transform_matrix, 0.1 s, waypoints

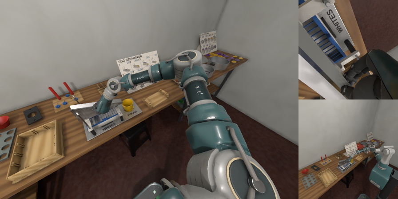R 612 -11 183, 73 59 -35, -60 30 -74, 0, tips 14 40 123, 21 50 124, 7 51 125, -11 42 56, -22 41 51. Base. Head -35 45. Camera 121 -50 626, 58 -40 -71, -57 -82 0
matrix: 0.334 -0.600 0.727 0.612 -0.745 0.304 0.593 -0.011 -0.577 -0.740 -0.346 0.183; gripper: 0.000; thumb: 0.014 0.040 0.123; index: 0.021 0.050 0.124; middle: 0.007 0.051 0.125; ring: -0.011 0.042 0.056; little: -0.022 0.041 0.051
base: 0.000 0.000 0.000
head: -0.611 0.786

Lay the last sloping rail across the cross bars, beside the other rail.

matrix: 0.334 -0.600 0.727 0.612 -0.744 0.306 0.594 -0.011 -0.579 -0.739 -0.345 0.183; thumb: 0.019 0.076 0.103; index: 0.020 0.035 0.116; middle: 0.003 0.030 0.110; ring: -0.010 0.042 0.057; little: -0.021 0.041 0.052
head: -0.603 0.786
